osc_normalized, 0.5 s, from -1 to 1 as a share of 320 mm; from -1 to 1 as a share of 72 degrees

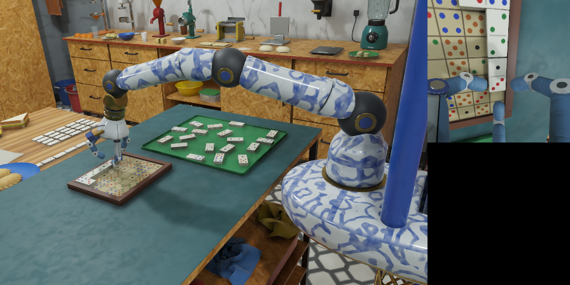R 724 225 34, 24 7 -97, 87 -45 18, 37, tips 0 -27 133, 23 14 133, -23 13 132. Base. Camera -110 892 546, 51 -75 -42, -84 -54 -5

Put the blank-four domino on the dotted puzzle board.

[-0.218, -0.170, 0.058, 0.068, 0.106, -0.389, 0.48, 0.000, 0.000, 0.000, 0.000, 0.000, 0.000, 0.000, 0.000, 0.000, 0.000, 0.000, 0.000]
